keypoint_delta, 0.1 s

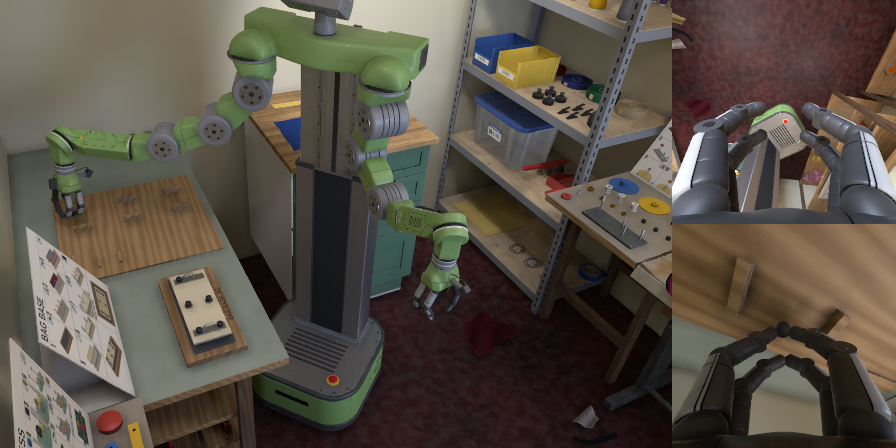R -813 1160 1552, -10 98 -14, 80 0 -60, 11, tips 19 -14 146, 18 13 146, -18 8 144, -18 -5 144. L 302 1085 1101, 0 100 0, -83 0 -56, 40, tips 18 28 147, 18 -28 146, -18 -28 146, -18 28 146. Base. Camera 2031, 3 60 80, 100 -4 0

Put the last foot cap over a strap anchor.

R515472482512500490496500506t500508497i500490496m500496499r500504499 L500500500496500497504500502i500500500m500500500r500500500 B500500500
